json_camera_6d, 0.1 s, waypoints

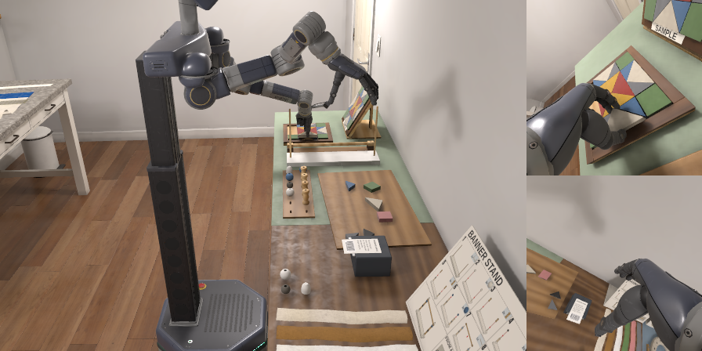R 251 -215 1428, 7 89 45, 99 -1 -14, 96, tips 15 -12 123, 21 106 124, 4 106 125, -13 107 122, -28 104 102. L 219 -214 2491, 4 89 45, -3 46 -89, 38, tips 15 -20 124, 24 -72 125, 6 -73 125, -10 -43 56, -22 -41 51. Base. Camera 1009, -4 -89 -46
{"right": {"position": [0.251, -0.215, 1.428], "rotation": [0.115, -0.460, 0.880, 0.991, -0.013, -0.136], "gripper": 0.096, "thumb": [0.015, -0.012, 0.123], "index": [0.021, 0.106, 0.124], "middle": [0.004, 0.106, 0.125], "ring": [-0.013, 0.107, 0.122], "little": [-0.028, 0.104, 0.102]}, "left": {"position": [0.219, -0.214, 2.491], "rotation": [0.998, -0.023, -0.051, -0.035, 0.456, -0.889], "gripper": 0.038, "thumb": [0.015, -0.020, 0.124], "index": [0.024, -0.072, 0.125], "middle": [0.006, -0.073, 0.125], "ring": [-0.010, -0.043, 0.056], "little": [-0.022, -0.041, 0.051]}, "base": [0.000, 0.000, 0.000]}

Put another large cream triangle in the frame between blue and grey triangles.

{"right": {"position": [0.251, -0.214, 1.428], "rotation": [0.106, -0.455, 0.884, 0.992, -0.014, -0.126], "gripper": 0.096, "thumb": [0.015, -0.012, 0.123], "index": [0.021, 0.106, 0.124], "middle": [0.004, 0.106, 0.125], "ring": [-0.013, 0.107, 0.122], "little": [-0.028, 0.104, 0.102]}, "left": {"position": [0.220, -0.207, 2.495], "rotation": [0.999, -0.017, -0.048, -0.035, 0.453, -0.891], "gripper": 0.023, "thumb": [0.015, -0.031, 0.122], "index": [0.023, -0.066, 0.124], "middle": [0.006, -0.067, 0.123], "ring": [-0.010, -0.043, 0.055], "little": [-0.021, -0.041, 0.051]}, "base": [0.000, 0.000, 0.000]}
